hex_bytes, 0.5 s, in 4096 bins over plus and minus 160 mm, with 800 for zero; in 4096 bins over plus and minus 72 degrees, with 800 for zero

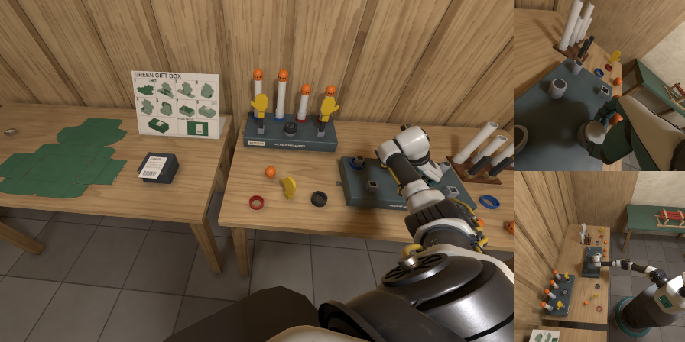R 567 616 487, 3 100 1, 98 -2 -20, 38, tips 16 19 124, 23 72 126, 6 72 125, -10 43 56, -22 42 51. Base. Head -25 48. Camera 721, 0 75 66, 100 0 0

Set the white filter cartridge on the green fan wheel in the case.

7FD80979C8007FC7F46887D76CF81C80690280F80D8E28168037F081C800800800800800800800800
